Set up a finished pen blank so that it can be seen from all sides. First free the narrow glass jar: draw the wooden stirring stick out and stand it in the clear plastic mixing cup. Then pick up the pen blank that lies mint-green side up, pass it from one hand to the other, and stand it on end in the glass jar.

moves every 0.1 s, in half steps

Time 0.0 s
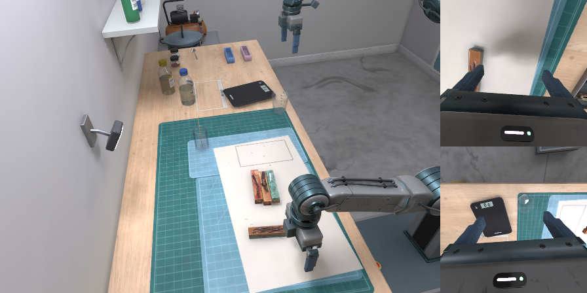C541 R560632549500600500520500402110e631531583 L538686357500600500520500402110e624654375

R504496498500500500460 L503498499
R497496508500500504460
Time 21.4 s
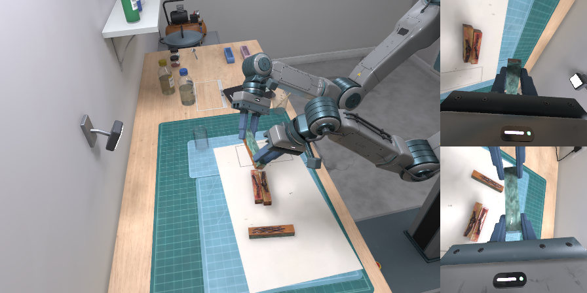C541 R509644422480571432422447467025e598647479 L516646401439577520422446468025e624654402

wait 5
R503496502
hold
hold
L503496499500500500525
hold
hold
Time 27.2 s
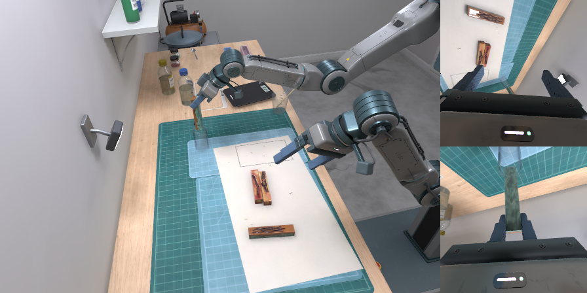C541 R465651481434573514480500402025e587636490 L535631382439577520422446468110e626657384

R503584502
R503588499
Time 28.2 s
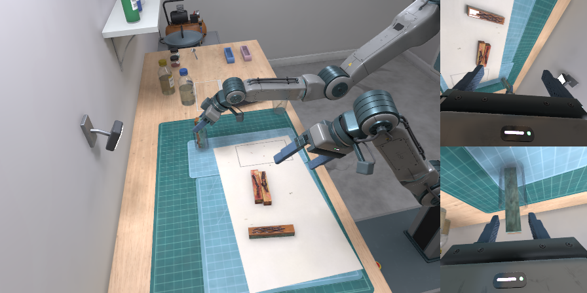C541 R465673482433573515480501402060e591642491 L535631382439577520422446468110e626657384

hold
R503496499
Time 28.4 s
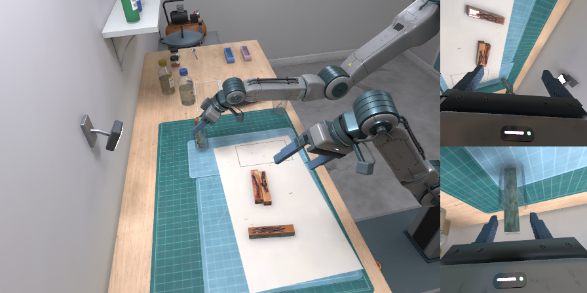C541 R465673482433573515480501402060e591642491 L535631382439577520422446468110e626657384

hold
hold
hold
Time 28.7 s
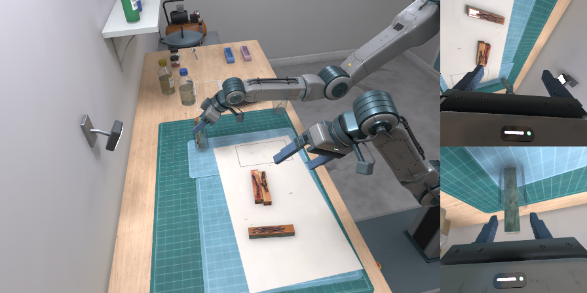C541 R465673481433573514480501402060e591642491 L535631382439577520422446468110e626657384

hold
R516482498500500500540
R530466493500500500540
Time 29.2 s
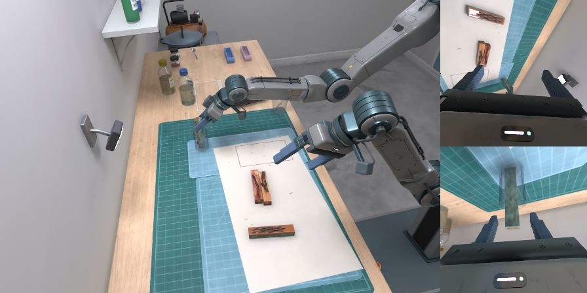C541 R468670481433573514480501402068e593645491 L534632382439577520422446468110e626657384

R581420455500500500540
R584422436500500500521
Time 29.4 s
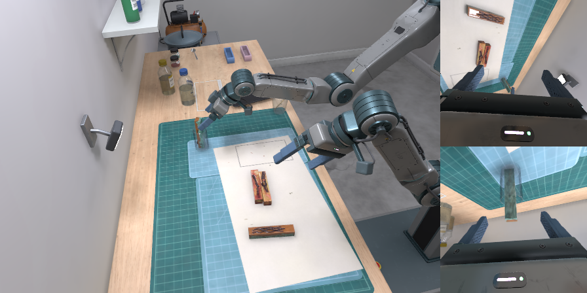C541 R474663478433573514480501402108e596649489 L535631382439577520422446468110e626657384

R580428421
R573436416
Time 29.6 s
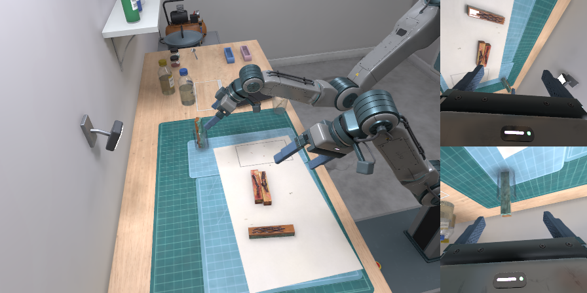C541 R480658472433573514480500402110e599651484 L535631382439577520422446468110e626657384

R562448426
R549460443
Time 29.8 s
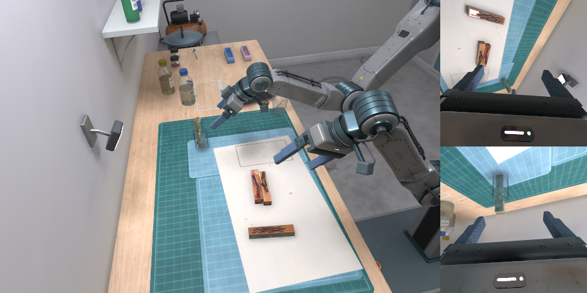C541 R486653466433573514480501402110e602652479 L535631382439577520422446468110e626657384

R532472466
hold
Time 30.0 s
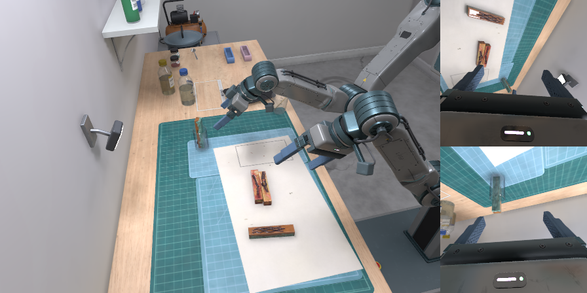C541 R489651462433573514480501402110e604652475 L535631382439577520422446468110e626657384

hold
hold
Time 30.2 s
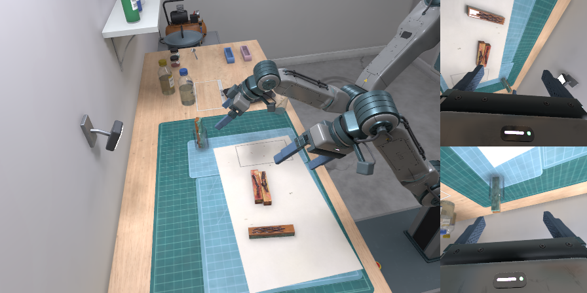C541 R489650461433573514480501402110e604652474 L535631382439577520422446468110e626657384

hold
hold
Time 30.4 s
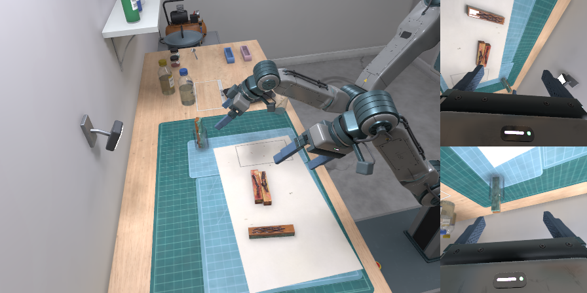C541 R489650461433573514480501402110e604652474 L534631382439577520422446468110e626657384

hold
hold
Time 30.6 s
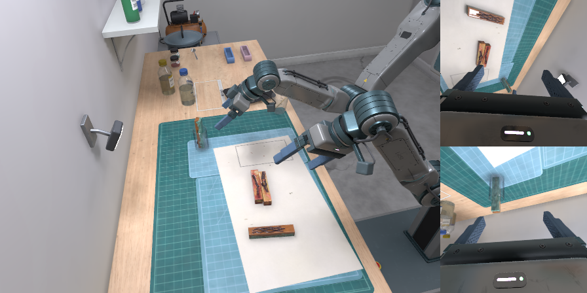C541 R489650461433573514480501402110e604652474 L535631382439577520422446468110e626657384

hold
hold
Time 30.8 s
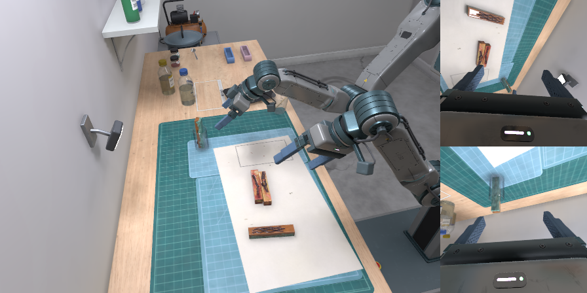C541 R489650461433573514480501402110e604652474 L535631382439577520422446468110e626657384

hold
hold
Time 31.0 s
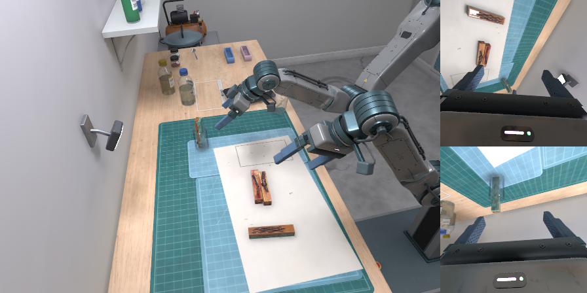C541 R489650461433573514480501402110e604652474 L535631382439577520422446468110e626657384

done
